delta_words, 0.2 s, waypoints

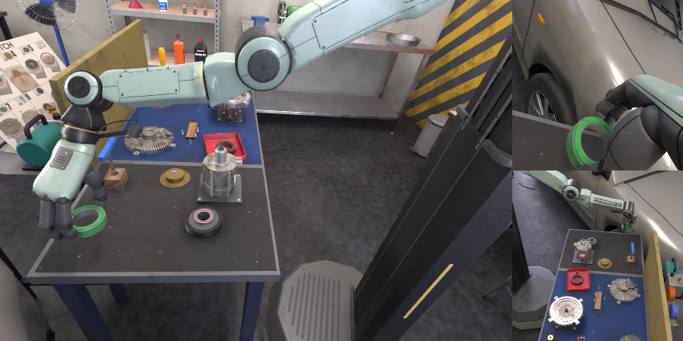R -320 471 407, 0 100 0, -28 0 -96, 67, tips 20 11 149, 31 97 150, 8 97 150, -13 50 68. Base. Camera 582, 6 61 79, 100 -9 0

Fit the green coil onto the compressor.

R right 1 up 19 close 14t503541492i498479497m500479495r500501500 B500500500
